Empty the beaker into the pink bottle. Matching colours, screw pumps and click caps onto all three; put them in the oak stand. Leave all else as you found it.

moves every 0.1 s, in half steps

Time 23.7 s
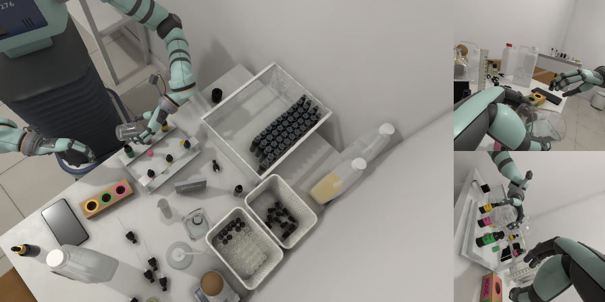C566 R420698327555576467583447517042t513512604i520566605m505567605e306697334 L451700354415551488489504599046t513490605i520432606m506432605e470692452

L499496501499500504500
L497496500500500503500
L499496501500500503500
L499496501500500503500
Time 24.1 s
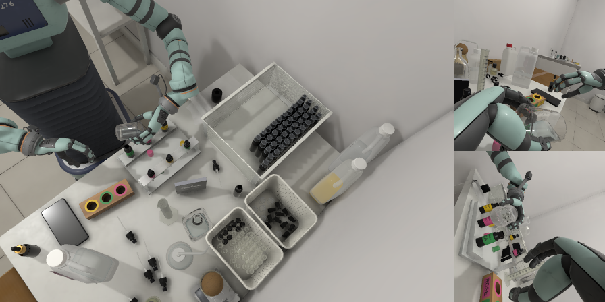C566 R420698327555576467583447517042t513512604i520566605m505567605e306697334 L451699354413548488489504599046t513490605i520432606m506432605e470693452

L499496501500500503500
L499496501499500504500
hold
L499498501500500503500
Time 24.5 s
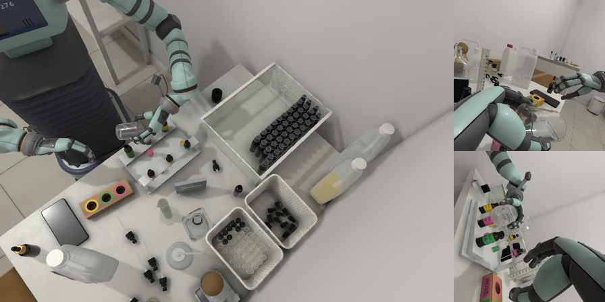C566 R420698327555576467583447517042t513512604i520566605m505567605e306697334 L451699354412546488488504599046t513490605i520432606m506432605e469693452

L499496501499500504500
L499496501499500504500
L500496500500500503500
L500496500499500504500
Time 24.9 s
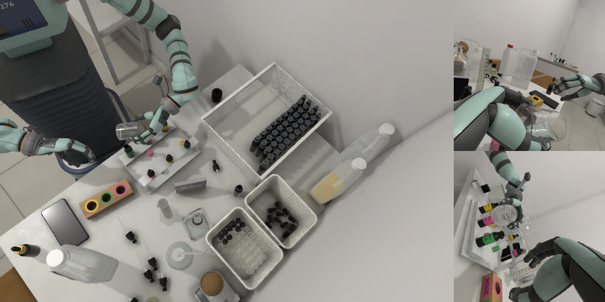C566 R420698327555576467583447517042t513512604i520566605m505567605e306697334 L452699354411543488488504599046t513490605i520432606m506432605e469693452

L499496501499500504500
L499496501499500504500
L501496501500500506500
L501496501500500506500
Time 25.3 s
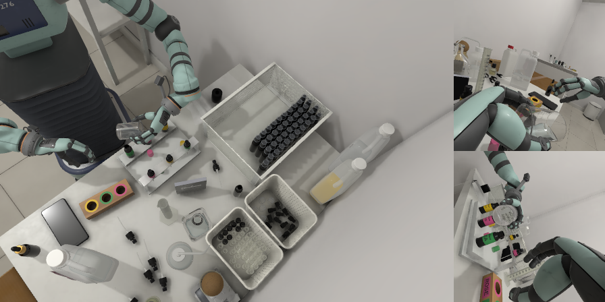C566 R420698327555576467583447517042t513512604i520566605m505567605e306697334 L452699354409539488488504599046t513490605i520432606m506432605e468694452

L499496501500500506500
L499496501499500507500
L499496501499500507500
L501496501499500507500
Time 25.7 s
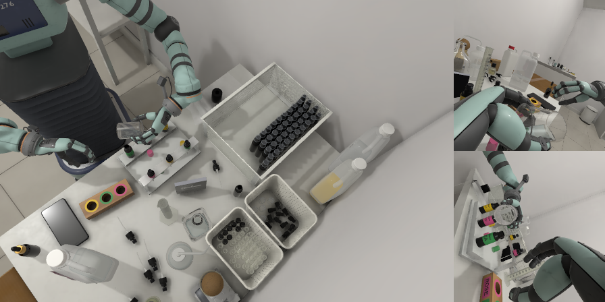C566 R420698327555576467583447517042t513512604i520566605m505567605e306697334 L452699354407535487488504599046t513490605i520432606m506432605e468695451

L501496501498500509500
L501496501499500510500
L501496501499500510500
L501496501498500511500
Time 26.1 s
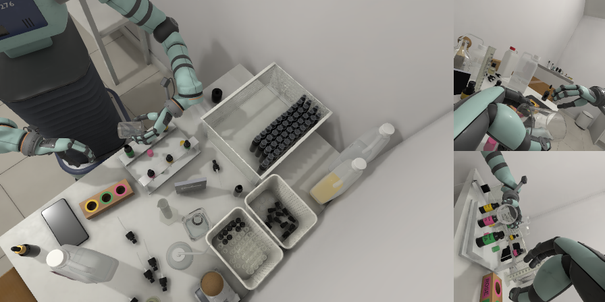C566 R420698327555576467583447517042t513512604i520566605m505567605e306697334 L453698354405528487488504599046t513490605i520432606m506432605e467695451

L501496501496500513500
hold
L499496501500500503500
hold
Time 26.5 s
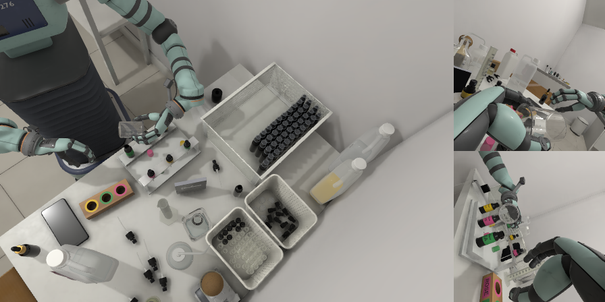C566 R420698327555576467583447517042t513512604i520566605m505567605e306697334 L453698354403522487488505599046t513490605i520432606m506432605e466696450

hold
hold
L499496501500500506500
L499496501499500513500
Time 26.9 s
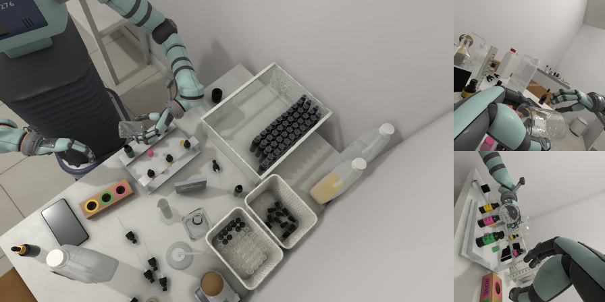C566 R420698327555576467583447517042t513512604i520566605m505567605e306697334 L453698354403521487488504599046t513490605i520432606m506432605e466696450

L501498501498500517500
L501498501497500516500
L501496501498500514500
L504496501499500516500
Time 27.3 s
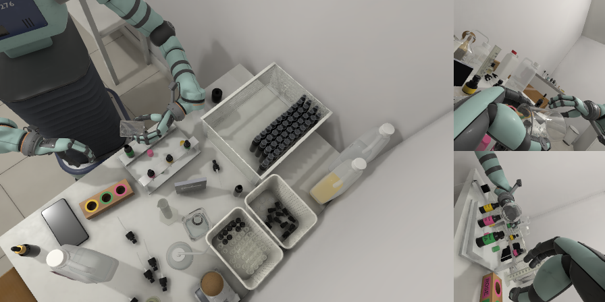C566 R420698327555576467583447517042t513512604i520566605m505567605e306697334 L454697354401509487487504599046t513490605i520432606m506432605e464698449

L504496501498500517500
L501496501498500514500
L500496503499500507500
hold
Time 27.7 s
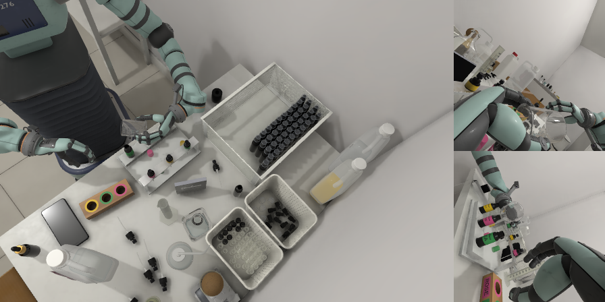C566 R420698327555576467583447517042t513512604i520566605m505567605e306697334 L455697354401498487487504599046t513490605i520432606m506432605e462699448

hold
hold
hold
hold
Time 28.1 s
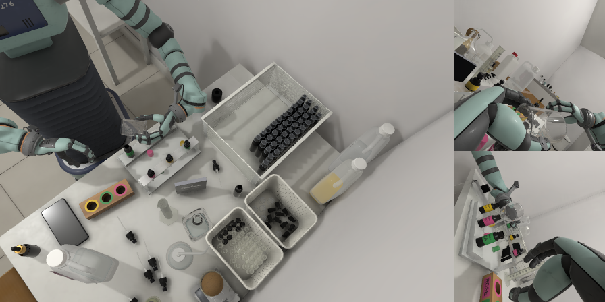C566 R420698327555576467583447517042t513512604i520566605m505567605e306697334 L455697354401498487487504599046t513490605i520432606m506432605e462699448

hold
Lt502488499
hold
hold
